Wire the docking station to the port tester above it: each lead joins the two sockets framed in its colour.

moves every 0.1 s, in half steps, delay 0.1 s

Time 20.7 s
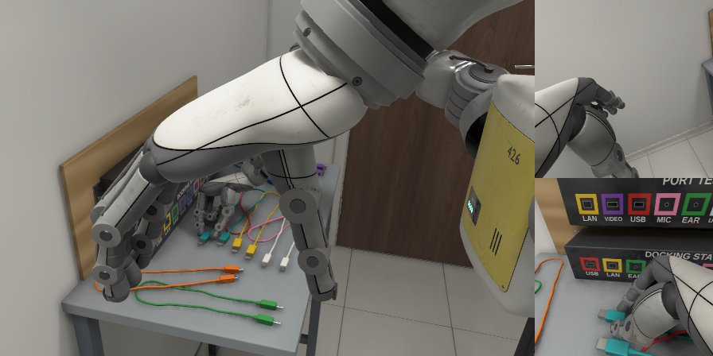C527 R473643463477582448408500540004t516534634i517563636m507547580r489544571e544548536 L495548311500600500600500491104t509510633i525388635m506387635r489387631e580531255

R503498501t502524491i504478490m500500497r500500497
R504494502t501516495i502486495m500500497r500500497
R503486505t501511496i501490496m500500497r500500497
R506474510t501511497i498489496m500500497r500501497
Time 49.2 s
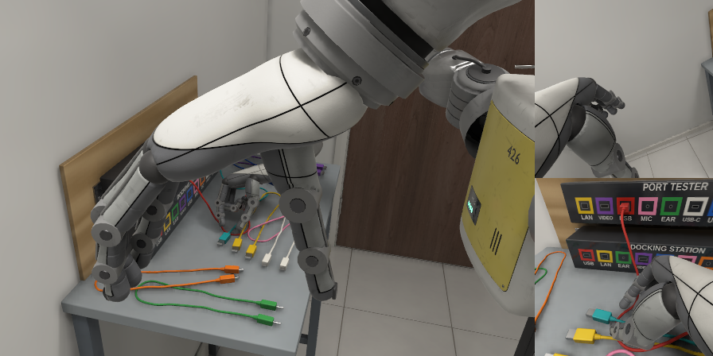C527 R485640468479582446407500536013t515530634i516571635m507547580r489544571e557548544 L495548311500600500600500491104t509510633i525388635m506387635r489387631e580531255

Re501514502
R500500496500502500500
R500506493
R498512489
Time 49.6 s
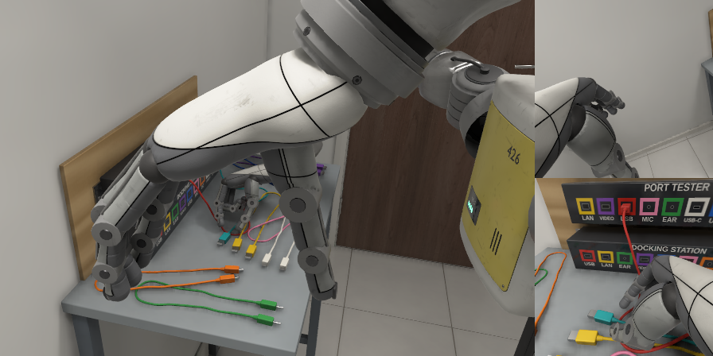C527 R485641467479582446407500537014t515530634i516571635m507547580r489544571e557550545 L495548311500600500600500491104t509510633i525388635m506387635r489387631e580531255

R497514488
R495512484
R495506482
R495502484
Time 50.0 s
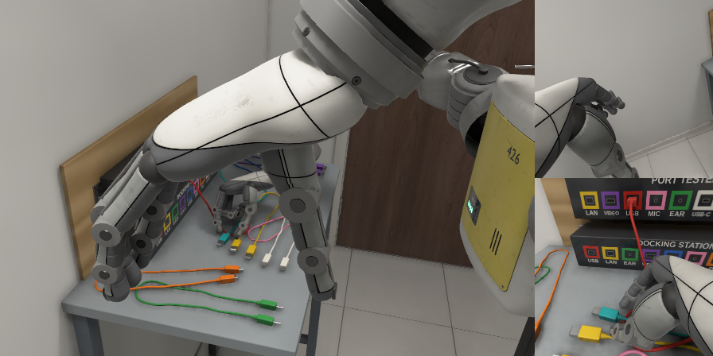C527 R484643464479582446407500537013t515530634i516571635m507547580r489544571e554552544 L495548311500600500600500491104t509510633i525388635m506387635r489387631e580531255

R497500488
hold
hold
Rt500501500i500499500
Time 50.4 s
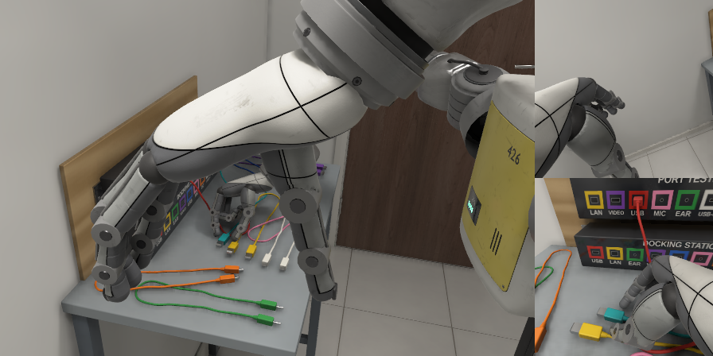C527 R483643462479582447407500537013t515530634i516571635m507547580r489544571e552553542 L495548311500600500600500491104t509510633i525388635m506387635r489387631e580531255

Rt501505500i500496500
Ri500496500
Ri500495500
Rt500504500i500495500
Rt500504500i500495500
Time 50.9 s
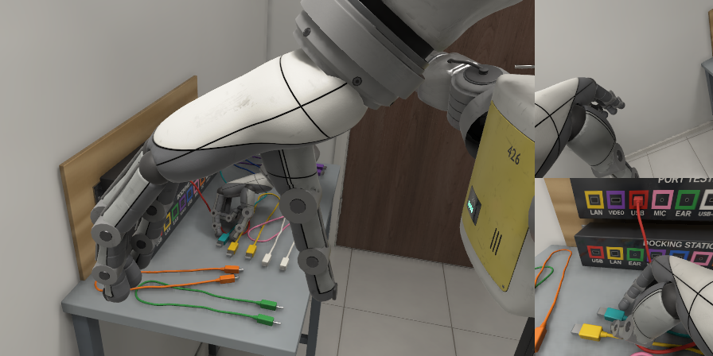C527 R483643462479582446407500537007t516534634i517567635m507547580r489544571e552553542 L495548311500600500600500491104t509510633i525388635m506387635r489387631e580531255

Ri501495500
Rt500505498i501494498m500500499
Rt501516495i503484494m500500497r500500497
Rt502524491i504477490m500500496
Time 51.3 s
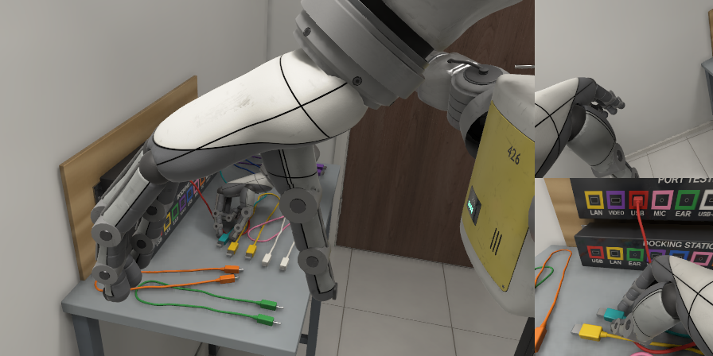C527 R483643462479582446407500537004t516535635i517564636m507547580r489544571e552553542 L495548311500600500600500491104t509510633i525388635m506387635r489387631e580531255

Rt501516495i502486495r500500497
R503496501t501512496i502490496m500500497r500500497
R504492502t501511496m500500497r500500497
R507484505t501511496i502489496m500500497r500500497
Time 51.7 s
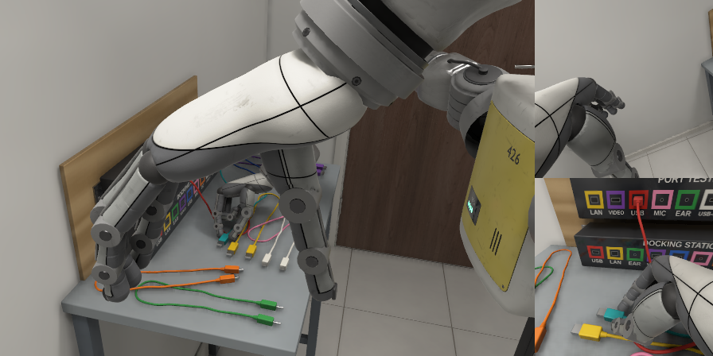C527 R483643462479582447407500537003t516536634i517563635m507547576r489544568e552553542 L495548311500600500600500491104t509510633i525388635m506387635r489387631e580531255

R511478507t501511496m500500497r500501497
R511478507t501511497m500500497r500501497
R510484506
R506490503t501511497m500500497r500501497
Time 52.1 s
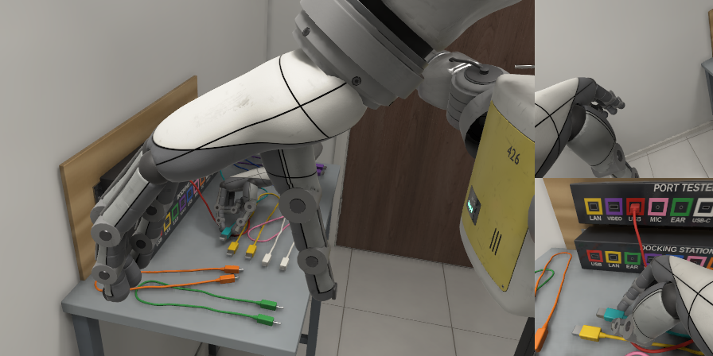C527 R485640463479582447407500537003t516536634i518564635m507548572r489545564e554551544 L495548311500600500600500491104t509510633i525388635m506387635r489387631e580531255

R504496502
Rt501511496m500500497r500501498
hold
R503498501
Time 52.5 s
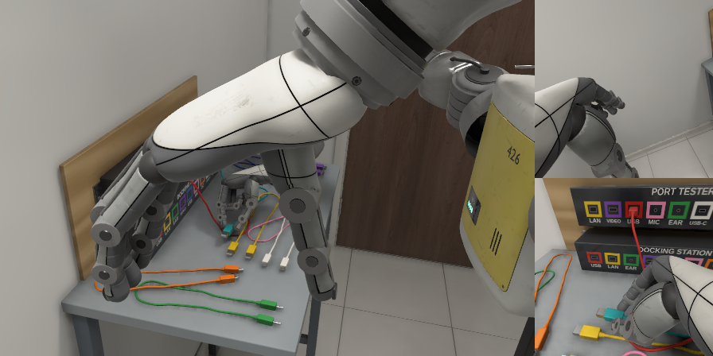C527 R485639464479582447407500537003t516536634i518564635m507548569r489546561e555550544 L495548311500600500600500491104t509510633i525388635m506387635r489387631e580531255

R503492498500504500500
R507484496500508500500
R511468491500516500500
R515454489500524500500
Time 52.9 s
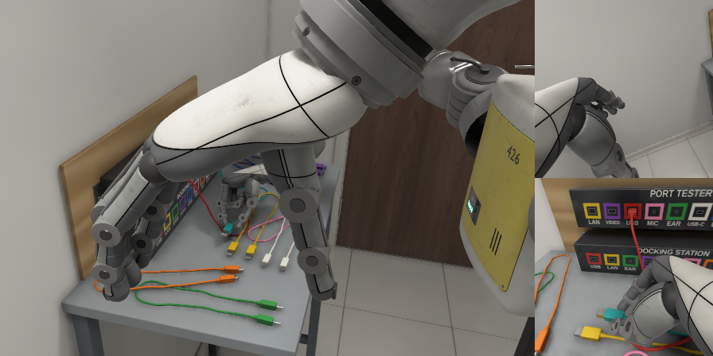C527 R486637463477582447408500539003t516536633i518564635m507548568r489546560e555550544 L495548311500600500600500491104t509510633i525388635m506387635r489387631e580531255

R517442493500530500500t502513497i502487496m500501500r500501500e489476488
R518438499501534502500t502515495i502485494e485472486
R515438514501536502500t502518494i502482493
R510444533500538500500t503521492i503479491
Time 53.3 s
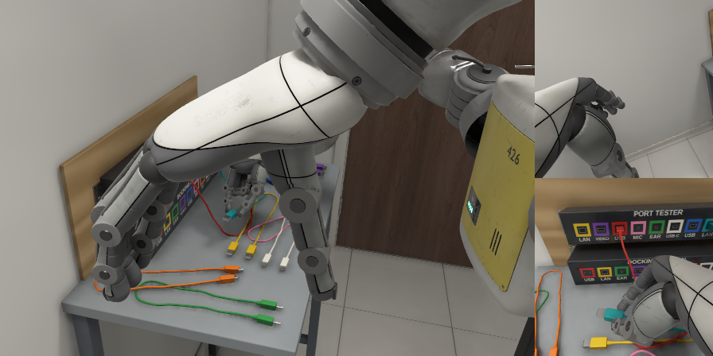C527 R488627462467582453418500557003t516537634i518564635m507548568r489547560e554545542 L495548311500600500600500491104t509510633i525388635m506387635r489387631e580531255

R507452556500538500500t503523491i504477490
R505458573500538500500t503526490i505475489
R508466583500536500500t503526490
R513472587500538500500t503525490i502474488
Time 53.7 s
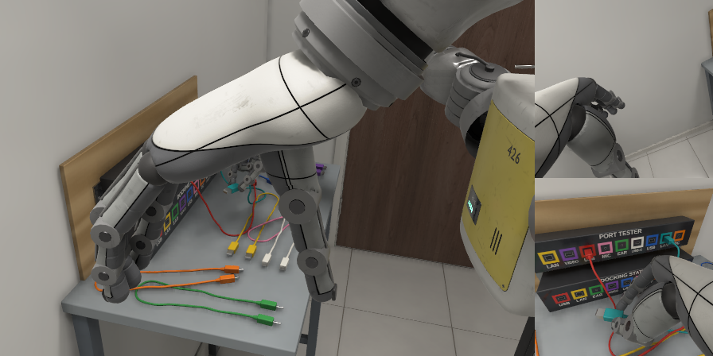C527 R489617473455582463436499576002t516537633i520563635m507549568r489547560e559541544 L495548311500600500600500491104t509510633i525388635m506387635r489387631e580531255

R518478587502538499500t504525490i505475489e542486513
R521484585502538499500t504525490e538488510
R523490584501538502500t504525490e536494511
R526496582501538502500t504525490
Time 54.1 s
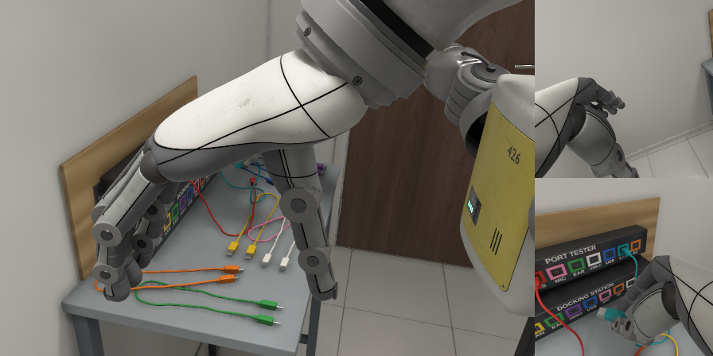C527 R492612491448582476458500591002t516537634i517563635m507549568r489547560e569538547 L495548311500600500600500491104t509510633i525388635m506387635r489387631e580531255

R526504582502538499500t504525490
R524514578502538499500t504525490
R510526570502538499500t504525490
R496538562502536499500t504525490
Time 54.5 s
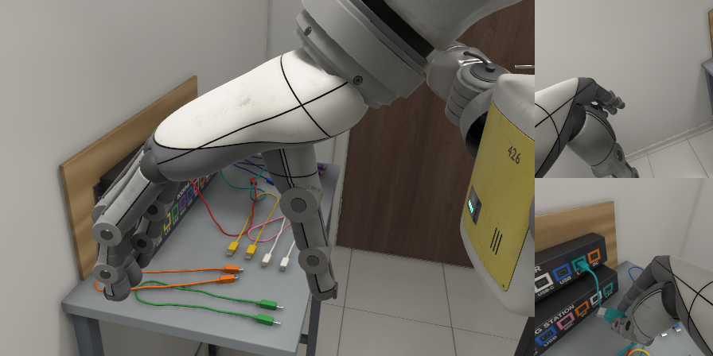C527 R497613508443582491484499599002t516537634i517563635m507549568r489547560e576538550 L495548311500600500600500491104t509510633i525388635m506387635r489387631e580531255

R479552556502538499500t504525490
R468560548501536502500t504525490
R462558543501534502500t504525490e430532478
R462554538500530500500t504525490
